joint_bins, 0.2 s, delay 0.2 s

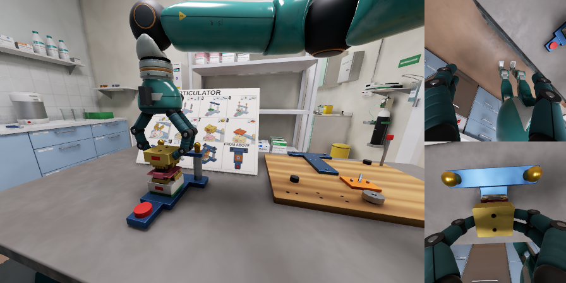R joints 98 41 -72 87 -87 91 16, 500 -62 104, -1 0 -100, -64 -77 1, 55, tips 0 -38 137, 12 34 136, -12 34 135. L joints 104 78 -66 115 -69 98 -27, 398 227 232, 0 0 -100, 0 -100 0, 126, tips 0 75 145, 12 -74 147, -12 -74 147. Torso joints 467. Base. Head -24 14. Camera 193 -38 206, 88 -39 -25, -41 -91 0

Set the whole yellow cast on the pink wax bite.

127 128 127 128 127 127 128 82 128 128 128 128 128 128 128 128 128 128 128 128 128 128 128 128 255 128 128 128 128 128 128 128 128 128 128 128 128 128 128 128
